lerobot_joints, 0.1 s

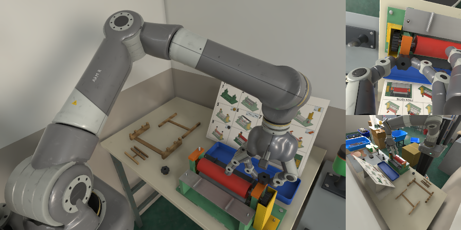R joints -18 57 -81 111 36 85 160, 451 -311 1028, 0 0 -100, 0 100 0, 28, tips 0 -27 176, 30 94 176, 0 24 178, -30 94 177. Torso joints 818. Base. Camera 16 -368 1518, 64 54 -55, 59 -80 -10
{"j1.pos": -18.1, "j2.pos": 57.1, "j3.pos": -81.1, "j4.pos": 110.5, "j5.pos": 36.1, "j6.pos": 85.0, "j7.pos": 160.1, "grip.pos": 19, "thumb_x.pos": 0.0, "thumb_y.pos": -27.2, "thumb_z.pos": 175.8, "index_x.pos": 30.3, "index_y.pos": 94.3, "index_z.pos": 176.2, "middle_x.pos": 0.0, "middle_y.pos": 24.4, "middle_z.pos": 177.7, "ring_x.pos": -30.3, "ring_y.pos": 94.4, "ring_z.pos": 176.5, "t1.pos": 818.4, "forward.pos": 0.0, "left.pos": 0.0, "turn_left.pos": 0.0}

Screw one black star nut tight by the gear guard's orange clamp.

{"j1.pos": -18.1, "j2.pos": 56.4, "j3.pos": -80.6, "j4.pos": 110.5, "j5.pos": 35.7, "j6.pos": 84.3, "j7.pos": 157.9, "grip.pos": 19, "thumb_x.pos": 0.0, "thumb_y.pos": -28.8, "thumb_z.pos": 175.8, "index_x.pos": 30.3, "index_y.pos": 94.4, "index_z.pos": 176.7, "middle_x.pos": 0.0, "middle_y.pos": 25.9, "middle_z.pos": 177.7, "ring_x.pos": -30.3, "ring_y.pos": 94.1, "ring_z.pos": 176.7, "t1.pos": 818.5, "forward.pos": 0.0, "left.pos": 0.0, "turn_left.pos": 0.0}
